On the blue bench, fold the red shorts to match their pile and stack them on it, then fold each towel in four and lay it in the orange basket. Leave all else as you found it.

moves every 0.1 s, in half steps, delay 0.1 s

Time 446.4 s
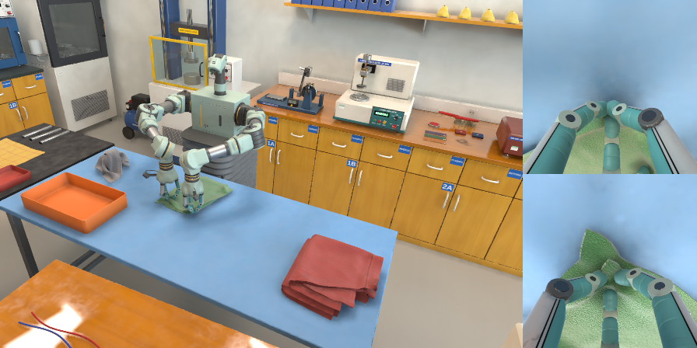C530 R410731592500600500536500593014t500488648i513507648m485509647e376657653 L442727563498600497434497425000t500503646i503493648m487496642e503655601

Rt500505499i493497499m506496499
Rt500501499i494497499
Ri494496499m506496499
Rt500510495i490494493m510493494
Rt500523487i475486480m524485482
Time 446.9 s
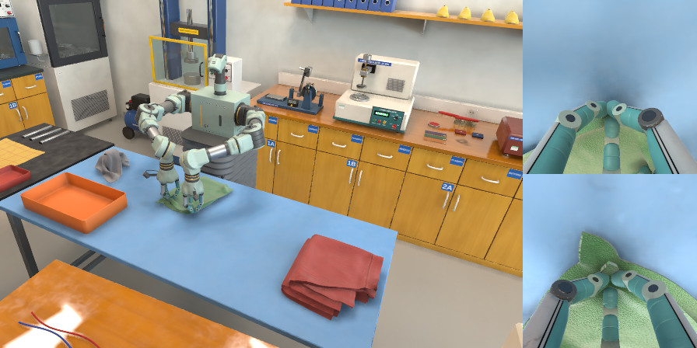C530 R411731592500600500536500593008t500490648i509505648m488508648e377657653 L442727563498600497434497425000t500503646i503493648m487496642e503655601

Rt500532478i464480465m535479468
Rt500533475i463479461m537478464
Ri463479462
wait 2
R499490504
R499478504
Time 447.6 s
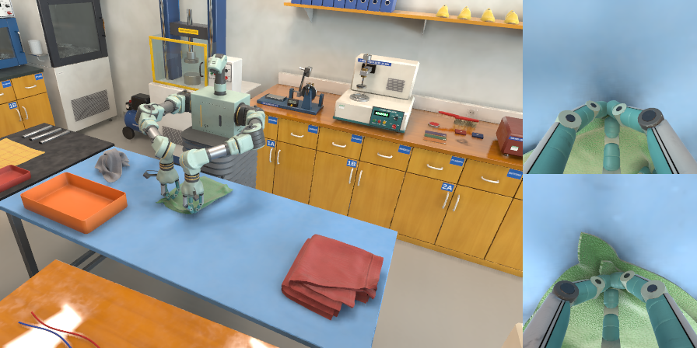C530 R411731592500600500536500593001t500494646i507503646m490508646e377657653 L442727563498600497434497425000t500503646i503493648m487496642e503655601

R499466504
R499460503
R494458496
R491462486
R487466479
